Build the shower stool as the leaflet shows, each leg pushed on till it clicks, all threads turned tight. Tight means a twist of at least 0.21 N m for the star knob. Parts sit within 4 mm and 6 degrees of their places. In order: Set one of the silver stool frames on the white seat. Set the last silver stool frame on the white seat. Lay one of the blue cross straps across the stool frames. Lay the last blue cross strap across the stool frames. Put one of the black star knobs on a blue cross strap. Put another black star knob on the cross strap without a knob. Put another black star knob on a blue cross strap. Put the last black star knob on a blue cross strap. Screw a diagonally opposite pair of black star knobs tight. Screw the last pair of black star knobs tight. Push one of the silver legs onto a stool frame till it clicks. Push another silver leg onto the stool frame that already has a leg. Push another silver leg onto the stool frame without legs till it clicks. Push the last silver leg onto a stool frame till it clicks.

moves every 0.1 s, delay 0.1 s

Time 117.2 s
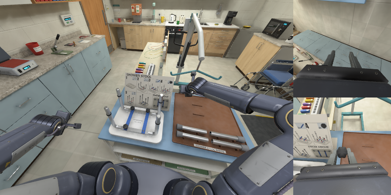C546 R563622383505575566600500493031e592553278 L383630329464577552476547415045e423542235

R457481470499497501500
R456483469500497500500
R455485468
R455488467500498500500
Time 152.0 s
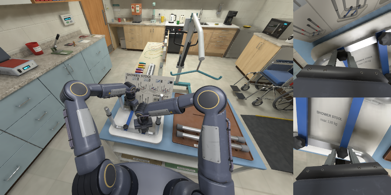C546 R493668331500600500597500525041e553565307 L470668379500600500569500428030e424573327

R501499499500445500500 L500499499500554501500
R501499499500445500500 L500499499500555500500
R501500499500446500500 L500499499500555500500
R500500499500445500500 L500499499500555501500
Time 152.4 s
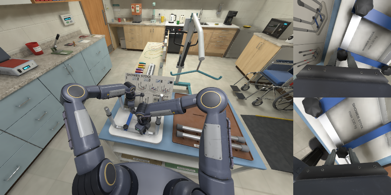C546 R493668331500600500540500592041e559572312 L470668379501600500486500401030e419579328

R500500499500446500500 L500499499500554500500
R501499499500445500500 L500499499500556500500
R501499499500445500500 L500499499500555500500
R500500499500445500500 L500499499500554500500
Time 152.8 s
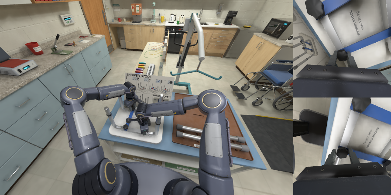C546 R493668331500600500472500596041e562576314 L470668379500600500425500433030e417582328

R500500498500445500500 L500499499500555500500
R501499499500446500500 L500499499500555500500
R501499499500449500460 L501499499500551500510
R500500499500466500500 L501498499500534500500
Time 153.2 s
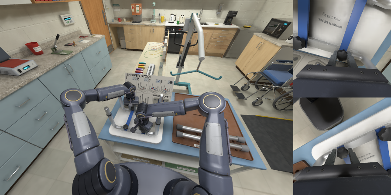C546 R493668331500600500411500547041e565582317 L470668379500600499400500507030e414587329

R500500499 L501498499500512500500
R500499499500507500500 L501498499501483500500
R501499499500522500500 L500499499500458500500
R501499499500529500500 L501499499500447500500
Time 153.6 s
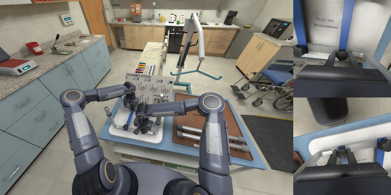C546 R493668331500600500407500536031e566583317 L470668379500600500400500508040e414587329

R501499499500531500500 L501500499500445500500
R501499499500531500500 L501499499500445500500
R501499499500530500500 L500499499500445500500
R501499499500529500500 L501499499500446500500
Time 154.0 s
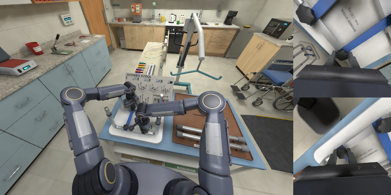C546 R493668331500600500432500573031e564580316 L470668379500600500425500434040e416583329

R501499499500530500500 L501499499501445500500
R501499499500529500500 L501499499501446500500
R501499499500529500500 L501499498500446500500
R501499499500530500500 L501499499500445500500
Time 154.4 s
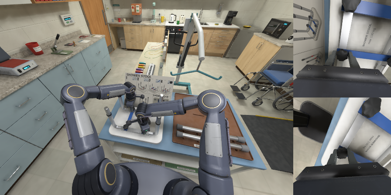C546 R493668331500600500474500596031e562576314 L470668379500600500504500400040e420577328

R501499499500530500500 L501499499500445500500
R501499498500530500500 L500499499500445500500
R501499498500530500500 L500498499500446500500
R501499498500530500500 L501498499501445500500
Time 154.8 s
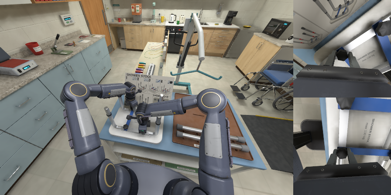C546 R493668331500600500518500598031e560573313 L470668379500600500575500434040e424573327

R501499498500529500500 L501499499501445500500
R501499498500530500500 L500499498500444500500
R501499498500528500500 L501499498500449500460
R501498498500519500500 L501499499500466500500
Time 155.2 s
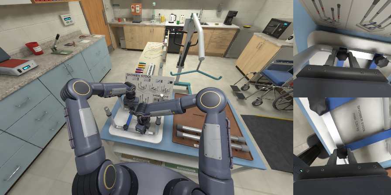C546 R493668331500600500553500585031e558571311 L470668379500600500600500498040e427570326

R501498498500513500500 L501499499500488500500
R501498498500522500500 L500499499500518500500
R501498498500536500500 L501499499500541501500
R501498498500544500500 L501499499500552501500
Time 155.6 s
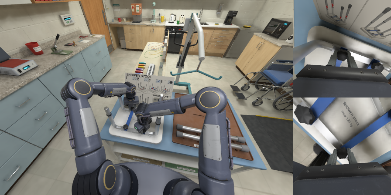C546 R493668331500600500577500564031e557569310 L470668379500600500600500500030e428569325

R501498498500546500500 L500499499500555500500
R501498498500545500500 L500499499500554500500
R500498498500543500500 L500499499500552500500
R500498498500530500500 L500499499500536500500
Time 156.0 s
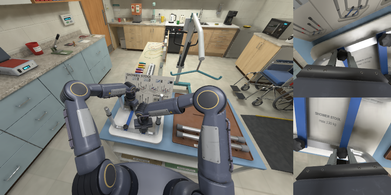C546 R493668331500600500600500503031e553564307 L470668379500600500572500430030e424573327

R501498498500514500500 L500499499500518500500
R502498499500505500500
hold
hold
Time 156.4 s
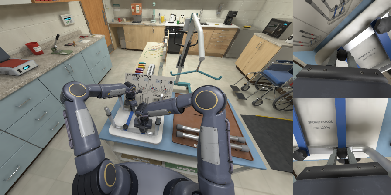C546 R493668331500600500599500483031e551563306 L470668379500600500554500416031e422575327

R502498498500517500500
R501498499500534500500
R501498499500542500500
R501498499500540500500
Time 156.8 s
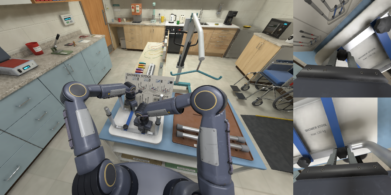C546 R493668331500600500589500454031e549561305 L470668379500600500554500416031e422575327

R501498499500526500500
R501498499500514500500
hold
R501498499500504500500
